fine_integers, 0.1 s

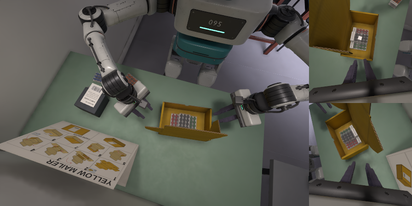R 507 -175 866, -3 30 -95, 88 -45 -17, 40. L 438 141 862, 9 -28 -96, -90 -43 4, 25. Base. Camera 676 -82 1501, -33 -10 -94, -29 96 0
50737,-17489,86624,-24522,-14616,-1892,4003,43817,14108,86246,24843,-15588,3301,2504,0,0,0

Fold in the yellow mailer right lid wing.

53482,-18982,87409,-26296,-10069,-1398,1003,44462,13529,85280,22584,-19047,2999,5423,-2,5,2
